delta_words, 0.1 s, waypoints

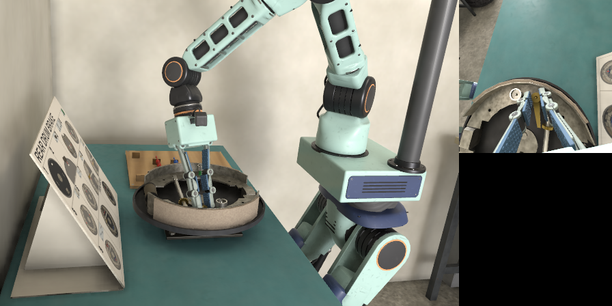R -20 417 918, 25 91 -34, -80 -1 -60, 18. Base. Camera 514, 3 32 95, 100 -9 0

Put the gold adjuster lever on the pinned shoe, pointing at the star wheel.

R down 2 tipaway 0 close 12 B500500500
